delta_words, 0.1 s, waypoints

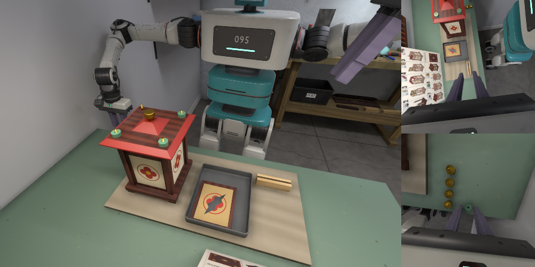R -345 518 660, 0 100 1, -96 0 26, 35. L 297 142 384, -30 95 8, 26 0 97, 28. Base. Camera 552, 0 62 78, 100 -1 0

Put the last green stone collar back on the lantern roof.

R down 19 tipnear 1 close 1 L left 1 tipaway 0 B500500500
